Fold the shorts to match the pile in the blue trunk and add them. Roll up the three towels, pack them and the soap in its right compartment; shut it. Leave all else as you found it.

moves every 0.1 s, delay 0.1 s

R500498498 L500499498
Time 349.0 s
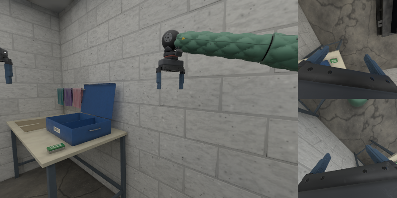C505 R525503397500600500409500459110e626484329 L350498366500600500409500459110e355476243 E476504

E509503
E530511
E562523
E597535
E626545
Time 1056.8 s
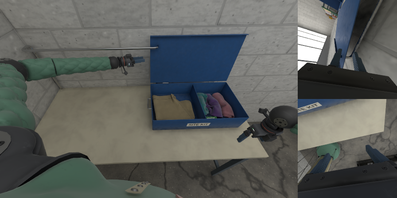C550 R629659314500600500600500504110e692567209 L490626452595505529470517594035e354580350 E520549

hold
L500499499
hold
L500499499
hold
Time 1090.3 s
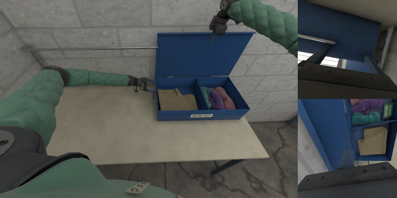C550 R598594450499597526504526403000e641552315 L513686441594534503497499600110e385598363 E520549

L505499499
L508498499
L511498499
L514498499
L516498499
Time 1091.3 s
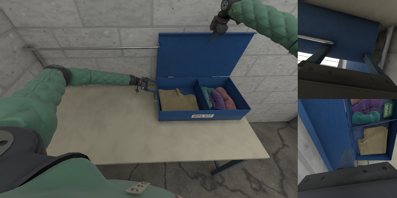C550 R599594450499597526504526403000e643553314 L516687442594535502498499600110e389598364 E520549

hold
hold
hold
hold
hold
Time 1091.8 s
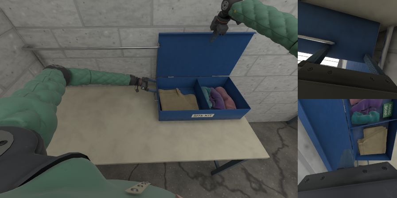C550 R600594450499597526504526403000e644553314 L516687442594535503497499600110e389597364 E520549

hold
hold
hold
hold
hold
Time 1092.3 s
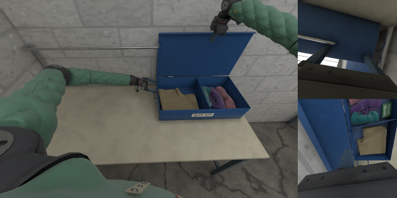C550 R600594450499597526504526403000e644553314 L516687442594535503497499600110e389598364 E520549

hold
hold
hold
hold
hold
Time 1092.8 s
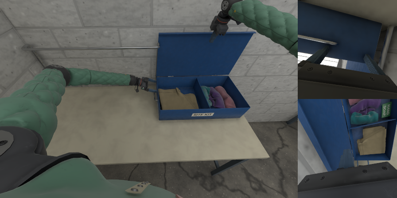C550 R600594450499597526504526403000e644553314 L516687442593535504496499600110e389598364 E520549

hold
L523497496
hold
hold
hold
hold
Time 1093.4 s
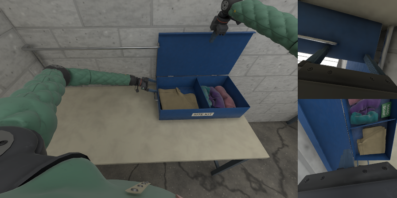C550 R599594450499597526504526403000e643553314 L516687442593535504496499600110e389598364 E520549

hold
hold
hold
hold
hold
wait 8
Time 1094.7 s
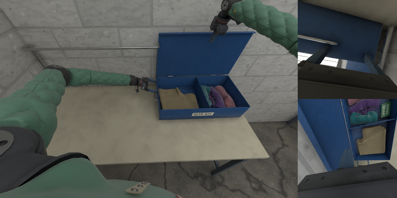C550 R599594450499597526504526403000e643553314 L516687442594535504496499600110e389598364 E520549

hold
hold
hold
hold
hold
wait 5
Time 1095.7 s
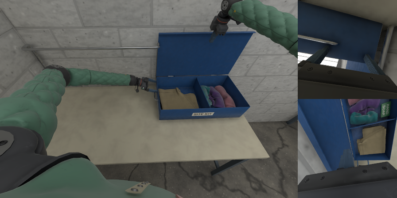C550 R599594450499597526504526403000e643553314 L516687442593535504496499600110e389598364 E520549

hold
hold
hold
hold
hold
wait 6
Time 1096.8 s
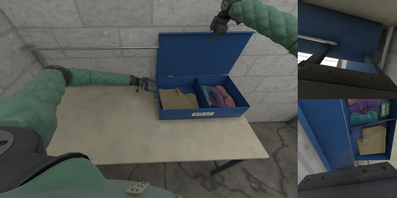C550 R599594450499597526504526403000e643553314 L516687442594535504496499600110e389598364 E520549

hold
hold
hold
hold
hold
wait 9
